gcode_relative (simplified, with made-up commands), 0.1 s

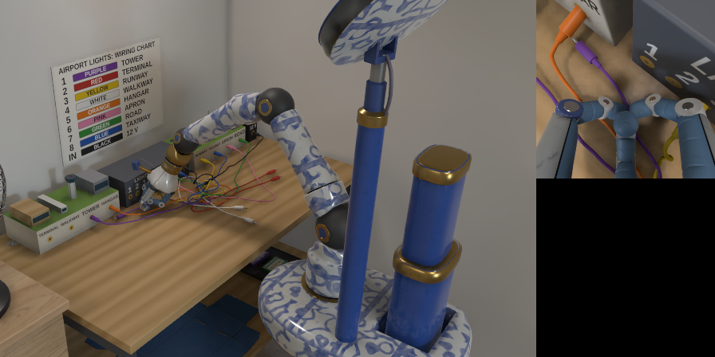R 667 43 -1, 35 34 -87, 19 -94 -29, 9, tips 0 -5 130, 10 7 131, 18 -10 95. Base. Camera -516 1185 960, 49 -74 -46, -82 -57 4

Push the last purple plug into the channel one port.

G91 G1 X0.0 Y0.2 Z1.7 A0.0 B0.0 C0.5 S5.5
M100 (thumb) 0.0 1.3 -1.4
M100 (index) -1.2 -0.5 -1.4
